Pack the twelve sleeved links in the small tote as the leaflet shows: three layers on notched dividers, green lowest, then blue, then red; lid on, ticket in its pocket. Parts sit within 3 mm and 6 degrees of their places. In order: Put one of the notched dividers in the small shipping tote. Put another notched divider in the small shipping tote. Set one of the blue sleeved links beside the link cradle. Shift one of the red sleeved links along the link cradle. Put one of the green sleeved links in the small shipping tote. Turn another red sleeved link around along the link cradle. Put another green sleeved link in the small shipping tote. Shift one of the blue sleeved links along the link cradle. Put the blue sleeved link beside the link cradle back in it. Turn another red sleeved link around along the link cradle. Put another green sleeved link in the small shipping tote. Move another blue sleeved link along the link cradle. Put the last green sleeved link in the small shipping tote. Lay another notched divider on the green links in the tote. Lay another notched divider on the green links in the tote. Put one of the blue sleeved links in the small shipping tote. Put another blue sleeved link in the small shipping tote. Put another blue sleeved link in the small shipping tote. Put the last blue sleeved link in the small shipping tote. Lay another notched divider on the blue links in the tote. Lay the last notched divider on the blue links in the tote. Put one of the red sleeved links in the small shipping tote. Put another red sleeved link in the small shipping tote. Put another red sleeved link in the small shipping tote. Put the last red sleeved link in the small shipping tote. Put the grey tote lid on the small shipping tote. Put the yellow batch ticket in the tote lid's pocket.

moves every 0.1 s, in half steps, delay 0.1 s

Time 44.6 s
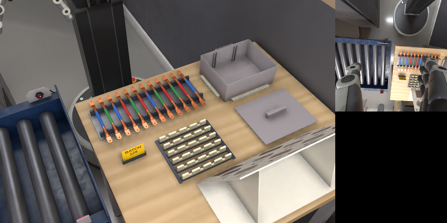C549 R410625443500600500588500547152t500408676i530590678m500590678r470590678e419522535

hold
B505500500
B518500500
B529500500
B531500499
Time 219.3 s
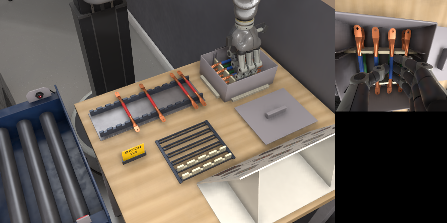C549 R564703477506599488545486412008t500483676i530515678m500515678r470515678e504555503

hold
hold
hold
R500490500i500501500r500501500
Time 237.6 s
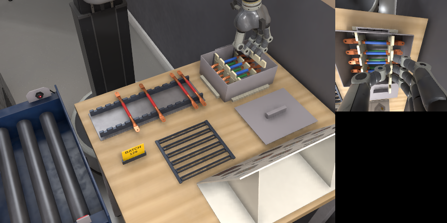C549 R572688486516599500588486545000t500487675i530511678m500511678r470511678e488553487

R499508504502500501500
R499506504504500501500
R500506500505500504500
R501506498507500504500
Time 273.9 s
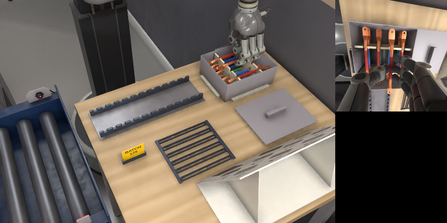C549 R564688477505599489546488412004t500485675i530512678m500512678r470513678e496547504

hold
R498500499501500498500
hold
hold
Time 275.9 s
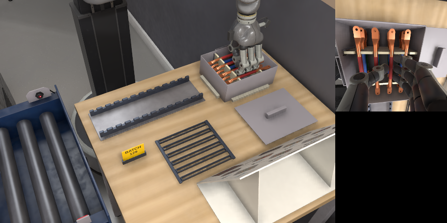C549 R565697477506599489544488411010t500482676i530515678m500516678r470516678e501552503

R499480502t500496500i500504500m500503500r500504500
R499464504t500495500i500506500m500505500r500506500
R499452502t500495500m500505500r500505500
R506450489
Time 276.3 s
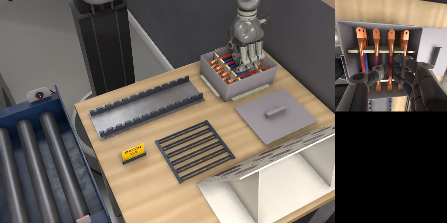C549 R565693477506599489544488411014t500480676i530518678m500518678r470519678e499549504

R515456473t500498500m500502500
R531470449501500503500
R544486426
R554508408504500501500
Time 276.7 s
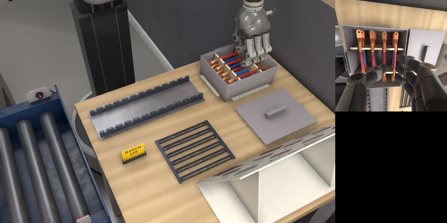C549 R568684471505599489544488411021t500477676i530521678m500521678r470521678e496548503

R559524399
R557538398502500501500
R555546404
R550554415e533604456
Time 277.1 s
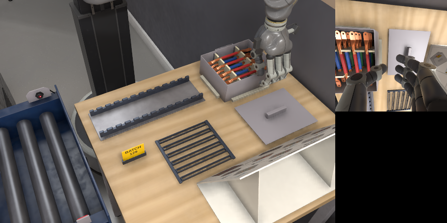C549 R581688450504600492544491411021t500477676i530521679m500521678r470521678e504564491

R539554430
R525546455498498499500
R514532481
R506518495499500497500
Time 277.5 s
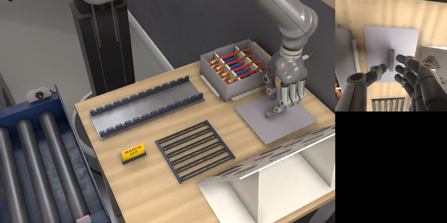C549 R589699435503600493545492411021t500477676i530521679m500521678r470521678e510585484

hold
hold
hold
R502508501
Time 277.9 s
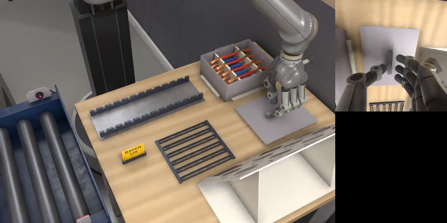C549 R590701434504600492545491411021t500477676i530521679m500521678r470521678e511588484

R500518500
R500524500
R500524500
R500522500
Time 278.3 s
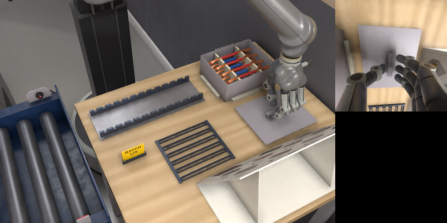C549 R590705434504600492545491411021t500477676i530521679m500521678r470521678e511590483

R500520500
R500510500
hold
Rt500504500i500495500m500496500r500495500
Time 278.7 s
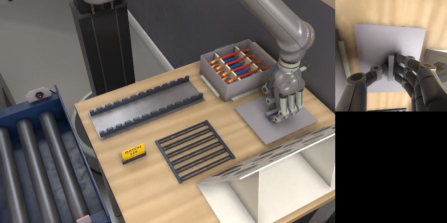C549 R590709434504600492545491411021t500477676i530521679m500521678r470521678e512592483

Ri500494500
Rt500504500i500494500m500495500r500495500
Rt500504500i500494499m500495500r500494499
Rt500504500i500494499m500495500r500494499
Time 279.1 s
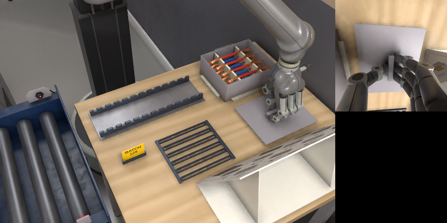C549 R590709434504600492545491411015t500480676i530516679m500518678r470517678e512592483

Rt500499500i500499499m500495500r500498500
Rt500501500i500499500m500499500
Rt500510496i500495498m500497498r500496498
Rt500519492i500490496m500493496r500491496
Rt500525489i500487495m500489495r500488495
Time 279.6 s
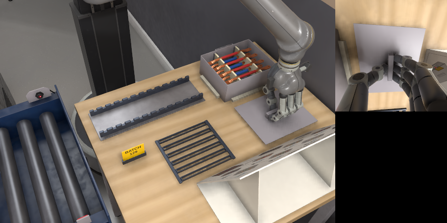C549 R590709434504600492545491411010t500481676i530514678m500514678r470514678e512592483

Rt500523489
Rm500489496r500488495
Ri500487495
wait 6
R500490500
R500480500
R498466499
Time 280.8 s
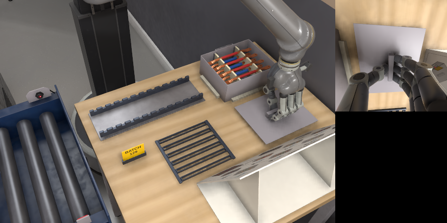C549 R590707434504600492545491411008t500483675i530514678m500514677r470514678e512592483

R498456499
R500448500
R499438502
R492426512
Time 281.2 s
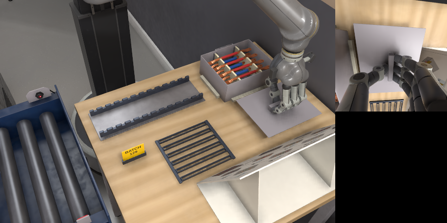C549 R590698434504600492545491411008t500483675i530514678m500514677r470514678e511586484

R483418528
R469422551501500503500
R458432575503500505500
R448448593
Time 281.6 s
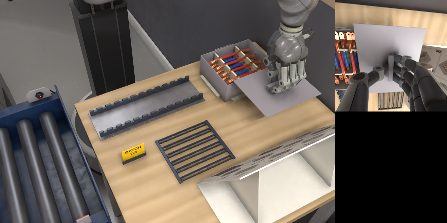C549 R585681442504600492545491411008t500483675i530514678m500514677r470514678e505570488

R440464603503500505500e456416541
R435484607505500506500e460430540
R437500606505500506500e468442542
R443514600
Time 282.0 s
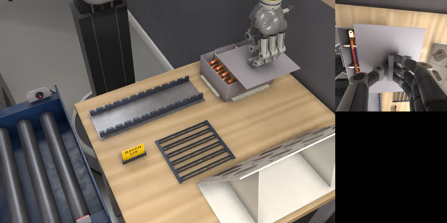C549 R572675465501600494545494411008t500483675i530514678m500514677r470514678e496551498

R453524584503500503500
R469528553503500503500
R483526526
R493518510
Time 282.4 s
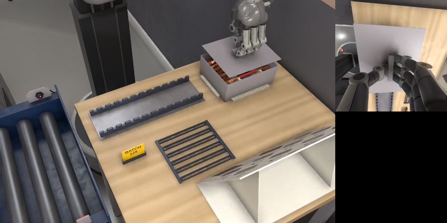C549 R563680480500600495545495411008t500483675i530514678m500514677r470514678e493544505

hold
R500498500502500501500
hold
hold
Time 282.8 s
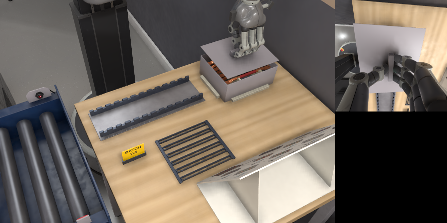C549 R562681481499600496545496411008t500483675i530514678m500514677r470514678e494545505

R500508500498500499500
R498518499496500499500
R498524499
R500522500499500497500
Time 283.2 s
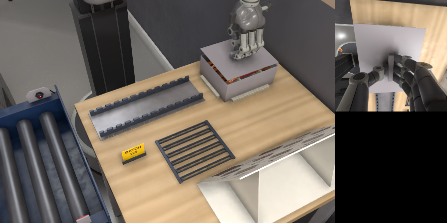C549 R562684481500600494545495411008t500483675i530514678m500514677r470514678e495545505

R500516500499500497500
R500510500498500499500
R502506501498500499500
R504504499499500497500
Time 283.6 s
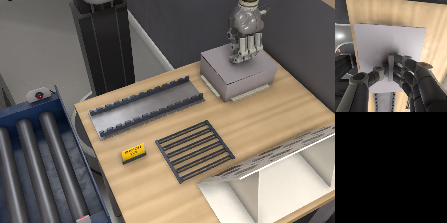C549 R563688481501600493545494411008t500483675i530514678m500514677r470514678e497547504

R503502499499500497500
R503502497499500497500
R503502497499500497500
R501504498499500497500
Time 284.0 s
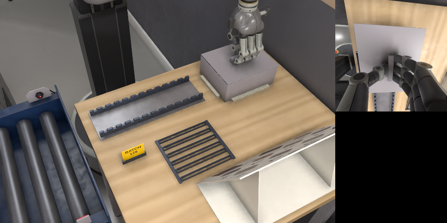C549 R563688481502600492545492411008t500482675i530513678m500514677r470514678e497547505

R498504499499500497500
R496504499499500497500
R496506499
hold
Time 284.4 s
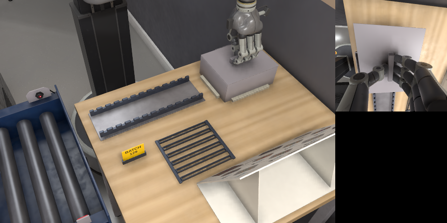C549 R563689481505600491545490411008t500483675i530514678m500514677r470514678e496546505

R498506499500500500500
hold
hold
R500500500
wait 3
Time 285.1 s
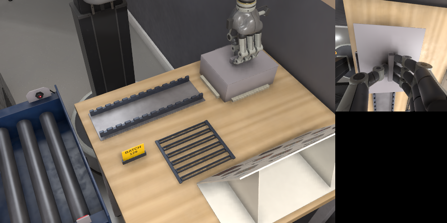C549 R563689481505600491544490411008t500483675i530514678m500514677r470514678e496546505

R500498500
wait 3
Rt500520491i500488495
R500500500t500510496i500494498m500495498r500494498
Rt500499500i500501500m500501500r500501500
Rt500498500i500502500m500502500r500502500
Rt500498500i500503500m500503500r500503500
Rt500497500i500504500m500504500r500504500
Rt500497500
Rt500496500
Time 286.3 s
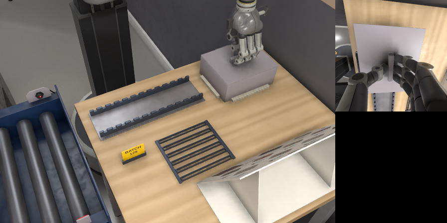C549 R563689481505600491544490411014t500480676i530517678m500517678r470517678e496546505

hold
hold
Rt500498500
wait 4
R500502500
hold
hold
R498490499
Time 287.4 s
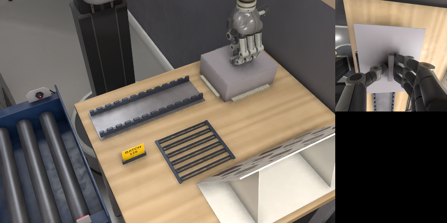C549 R563689481505600491544490411020t500476675i530519678m500519678r470519678e496546505

R495478496t500502501m500499500r500499500
R488466490t500501500i500498499
R477462478t500508498i500495498m500496499r500496499
R456466455t500501500i500499500m500499500r500499500
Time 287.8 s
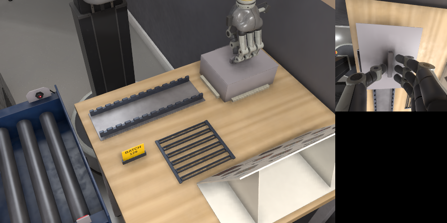C549 R562684480505599491544490411019t500477676i530519678m500519678r470519678e493544506

R433474433t500507498i500497499m500497499r500497499
R419482418t500499501i500502501m500502501r500502501
R412488412
R409494409
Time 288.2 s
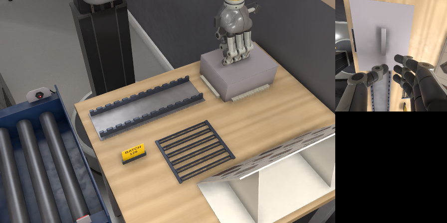C549 R548678467505599491545490411012t500481674i530516677m500517677r470517677e483539502

R409498409m500501500r500501500
R409502410i500501500
R411504411
R411508411
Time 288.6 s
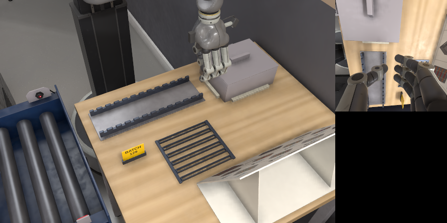C549 R528678447505600491545490411016t500479675i530518678m500519678r470519678e471538495

R411510409497498501500e448514458
R411510409e449518457
R411514411500500500500e452522458
R411516411
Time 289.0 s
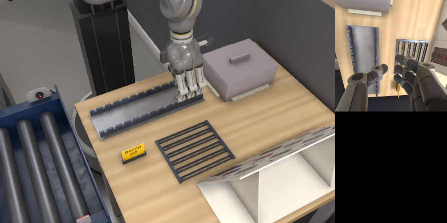C549 R508680427505599491546490412016t500479675i530518678m500519678r470519678e460541486

R411520411
R412524412
R414528414
R424534422
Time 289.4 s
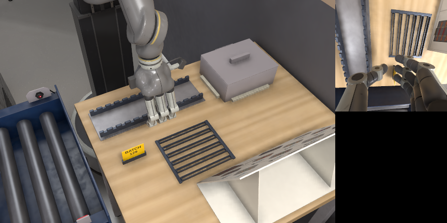C549 R488684407505600492545490411016t500479675i530518678m500519678r470519678e450548476

R435538433
R457536457
R477528478
R494514494
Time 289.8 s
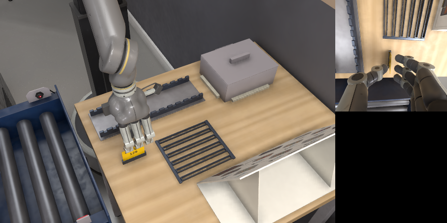C549 R474692393505600492545491411016t500479675i530518678m500519678r470519678e443558468

R500504500
hold
hold
R500510500
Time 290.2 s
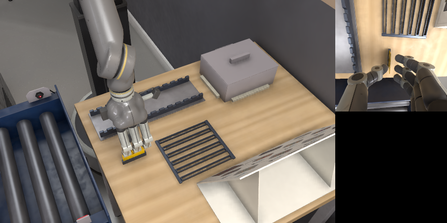C549 R473694392505599491545490411016t500479675i530518678m500519678r470519678e443560467

R502522501498500499500
R502526501
R500526500
R500524500
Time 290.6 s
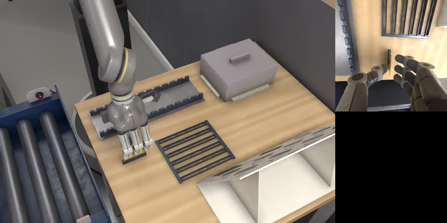C549 R473698392505599490545489412016t500479675i530518678m500519678r470519678e443562465

R500522500
R500512500
hold
hold
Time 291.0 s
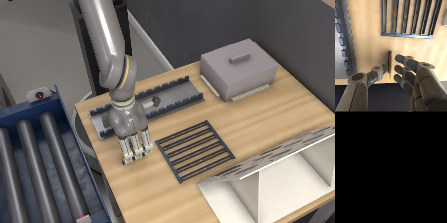C549 R473702392505599490545489411016t500479675i530518678m500519678r470519678e443564464

R500500500t500503500i500496500m500496500r500496500
Rt500504500i500495500m500495500r500495500
Rr500495500
Rt500504500i500495500m500495500r500495500
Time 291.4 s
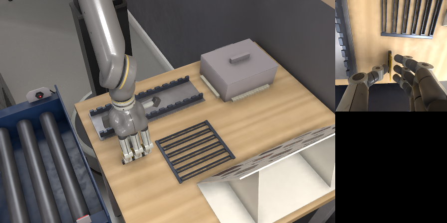C549 R473702392505599490545489412010t500482675i530515678m500515678r470515678e443564464

Rt500504500i500495500m500495500r500495500
Rt500504500i500495500m500495500r500495500
Rt500504500i500495500m500495500r500495500
Rt500504500i500496500m500496500r500496500
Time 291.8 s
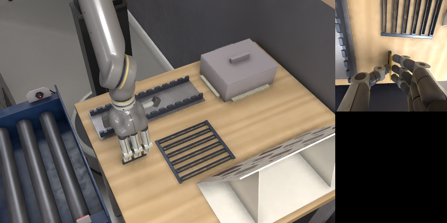C549 R473702392505599490545489412001t500486675i530510678m500510678r470510678e443564464

Rt500501499i500499499m500499499r500499499
Rt500506497i500497498m500497498r500497498
Rt500512494i500495497m500495497r500494497
Rt500513494i500494497m500494497r500493497
hold
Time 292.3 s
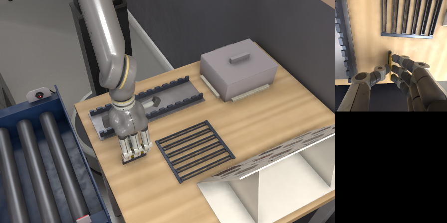C549 R473702392505599490545489412000t500487675i530508678m500508678r470508678e443564464

Ri500494498m500494498
hold
hold
R500490500
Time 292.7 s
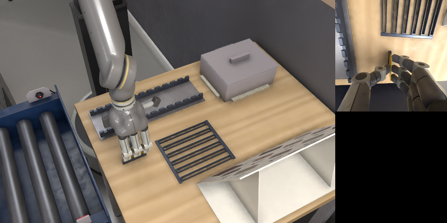C549 R473702392505599490545489412000t500488675i530508678m500508677r470508678e443564464

R500480500
R501470503
R506462508
R521456527499500502500
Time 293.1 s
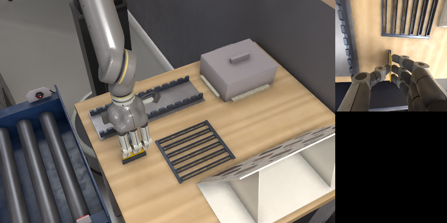C549 R474697392505599490545489412000t500488675i530508678m500508678r470508678e443562465

R539452550e518452537
R556454576499500504500e529444549
R565458592
R573462603499500504500
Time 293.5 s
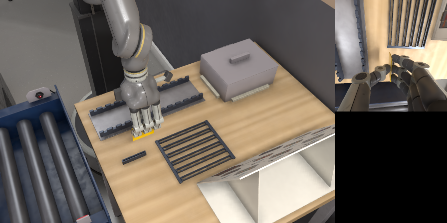C549 R483687405503599489545488412000t500488675i530508678m500508678r470508678e447551474

R574466603499500504500
R576470604501500504500
R574474603501500504500
R574476605499500504500
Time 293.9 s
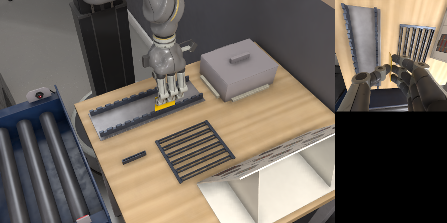C549 R500680428501599487546488412000t500488675i530508678m500508678r470508678e458539488

R576478606499500504500
R576480606501500504500
R576482604501500504500
R576484604499500504500
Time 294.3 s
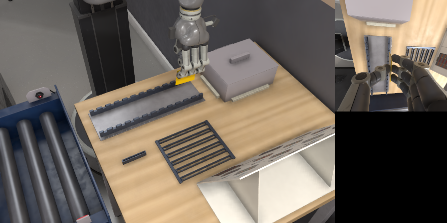C549 R517675451498599486546489412000t500488675i530508678m500508678r470508678e468533502

R576486606499500504500
R576490606499500504500
R576494606499500504500e538502533
R576496606499500504500e540508527
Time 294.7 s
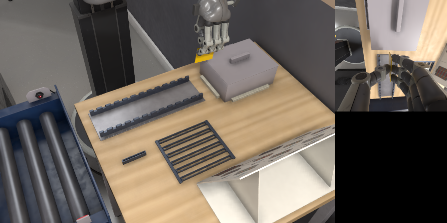C549 R534673475495599484546488412000t500488675i530508678m500508678r470508678e476531513

R574500605499500504500
R569508595
R560516582499500502500
R540524554
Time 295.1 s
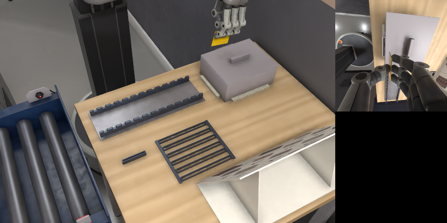C549 R549673496492598483546488412000t500488675i530508678m500508678r470508678e486533519

R521524527
R506514508
R499504502
R500500500500500500500
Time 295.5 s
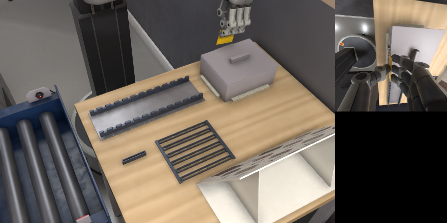C549 R553678502491598483546488412000t500488675i530508678m500508678r470508678e493537521

hold
hold
R500506500
R499514502498500499500
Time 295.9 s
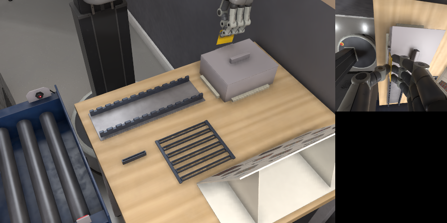C549 R554678502491598483546488412000t500488675i530508678m500508678r470508678e493537521

R500518500496500499500
R500516500
R501512503
R503508503501500498500
